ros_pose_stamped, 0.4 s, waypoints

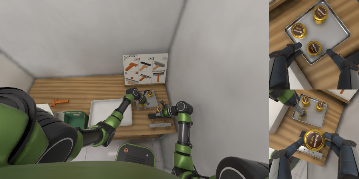R 449 -120 202, 45 21 -87, 67 -72 17, 52, tips 0 -35 145, 12 34 146, -12 34 147. L 552 32 92, 37 -8 -93, -36 -93 -7, 67, tips 0 42 145, 12 -41 147, -12 -41 147. Base. Head 12 58. Camera 101 14 1002, 52 11 -85, 21 -98 0
right_pose: {position: {x: 0.4494, y: -0.1204, z: 0.2017}, orientation: {x: -0.893, y: -0.371, z: -0.256, w: 0.010}}
right_gripper: {position: 0.0519}
right_thumb: {thumb_x: 0.0000, thumb_y: -0.0349, thumb_z: 0.1450}
right_index: {index_x: 0.0115, index_y: 0.0342, index_z: 0.1464}
right_middle: {middle_x: -0.0115, middle_y: 0.0339, middle_z: 0.1468}
left_pose: {position: {x: 0.5517, y: 0.0324, z: 0.0916}, orientation: {x: 0.964, y: -0.185, z: 0.193, w: 0.002}}
left_gripper: {position: 0.0666}
left_thumb: {thumb_x: 0.0000, thumb_y: 0.0424, thumb_z: 0.1452}
left_index: {index_x: 0.0115, index_y: -0.0413, index_z: 0.1469}
left_middle: {middle_x: -0.0115, middle_y: -0.0413, middle_z: 0.1469}
base: {forward: 0.0000, left: 0.0000, turn_left: 0.000}
head: {pan: 0.207, tilt: 1.011}

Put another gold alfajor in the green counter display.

right_pose: {position: {x: 0.4494, y: -0.1204, z: 0.2018}, orientation: {x: -0.893, y: -0.371, z: -0.256, w: 0.010}}
right_gripper: {position: 0.0373}
right_thumb: {thumb_x: 0.0000, thumb_y: -0.0267, thumb_z: 0.1437}
right_index: {index_x: 0.0115, index_y: 0.0276, index_z: 0.1455}
right_middle: {middle_x: -0.0115, middle_y: 0.0270, middle_z: 0.1458}
left_pose: {position: {x: 0.5499, y: 0.0352, z: 0.0463}, orientation: {x: 0.964, y: -0.185, z: 0.193, w: 0.002}}
left_gripper: {position: 0.0605}
left_thumb: {thumb_x: 0.0000, thumb_y: 0.0374, thumb_z: 0.1462}
left_index: {index_x: 0.0115, index_y: -0.0363, index_z: 0.1469}
left_middle: {middle_x: -0.0115, middle_y: -0.0363, middle_z: 0.1469}
base: {forward: 0.0000, left: -0.0001, turn_left: 0.000}
